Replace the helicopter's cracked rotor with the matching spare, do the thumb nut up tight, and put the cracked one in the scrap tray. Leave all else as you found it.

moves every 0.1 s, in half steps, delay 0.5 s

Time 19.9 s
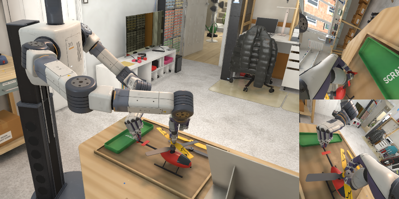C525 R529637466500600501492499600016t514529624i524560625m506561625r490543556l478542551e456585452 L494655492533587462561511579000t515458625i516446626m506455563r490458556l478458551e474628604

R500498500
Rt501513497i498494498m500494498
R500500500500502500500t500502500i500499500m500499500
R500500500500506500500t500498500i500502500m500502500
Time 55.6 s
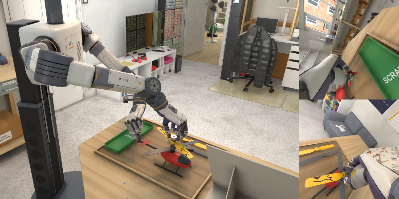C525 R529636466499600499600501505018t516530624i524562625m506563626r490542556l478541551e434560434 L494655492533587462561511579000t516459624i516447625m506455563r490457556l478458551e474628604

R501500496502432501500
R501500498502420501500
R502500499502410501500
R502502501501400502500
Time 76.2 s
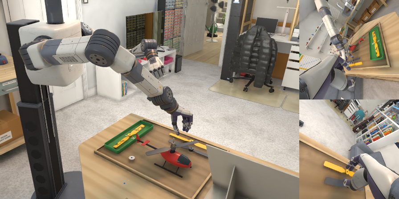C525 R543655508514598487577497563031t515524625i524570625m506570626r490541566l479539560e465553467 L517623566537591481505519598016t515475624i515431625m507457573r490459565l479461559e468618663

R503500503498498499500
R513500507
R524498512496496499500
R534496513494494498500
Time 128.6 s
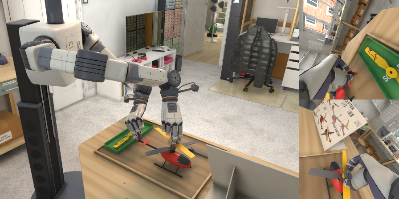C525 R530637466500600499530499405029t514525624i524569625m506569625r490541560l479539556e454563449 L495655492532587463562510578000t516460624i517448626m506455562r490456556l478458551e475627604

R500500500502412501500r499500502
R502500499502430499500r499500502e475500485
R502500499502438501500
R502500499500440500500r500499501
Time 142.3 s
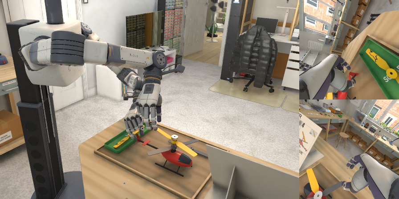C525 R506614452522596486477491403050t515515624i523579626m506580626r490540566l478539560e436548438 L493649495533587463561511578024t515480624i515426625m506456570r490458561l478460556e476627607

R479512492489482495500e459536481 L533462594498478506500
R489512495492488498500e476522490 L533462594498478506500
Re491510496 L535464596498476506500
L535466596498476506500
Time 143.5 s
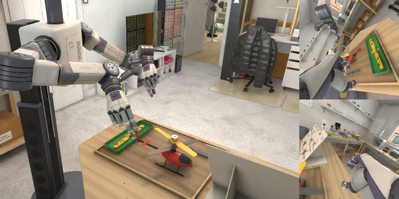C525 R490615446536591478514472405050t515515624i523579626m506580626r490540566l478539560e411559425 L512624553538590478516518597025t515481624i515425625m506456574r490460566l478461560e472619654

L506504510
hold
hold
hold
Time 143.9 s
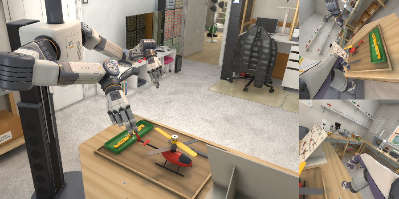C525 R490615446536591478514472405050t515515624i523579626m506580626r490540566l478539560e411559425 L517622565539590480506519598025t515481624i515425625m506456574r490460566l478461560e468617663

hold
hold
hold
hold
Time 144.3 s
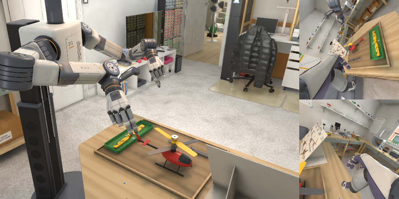C525 R490615446536591478514472405050t515515624i523579626m506580626r490540566l478539560e411559425 L517623566538591481505518598025t515481624i515425625m506456574r490460566l478461560e468617664

hold
hold
hold
hold
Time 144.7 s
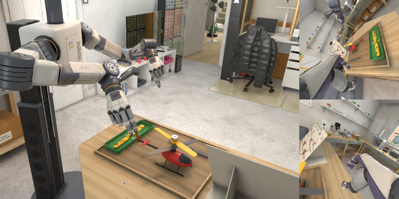C525 R490615446536591478514472405050t515515624i523579626m506580626r490540566l478539560e411559425 L517623566538591482505518598025t515481624i515425625m506456574r490460566l478461560e468617663

hold
hold
hold
hold
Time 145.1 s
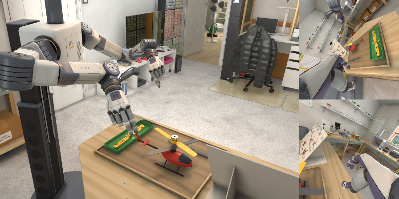C525 R490615446536591478514472405050t515515624i523579626m506580626r490540566l478539560e411559425 L517623566538591482505518598025t515481624i515425625m506456574r490460566l478461560e468617663

done
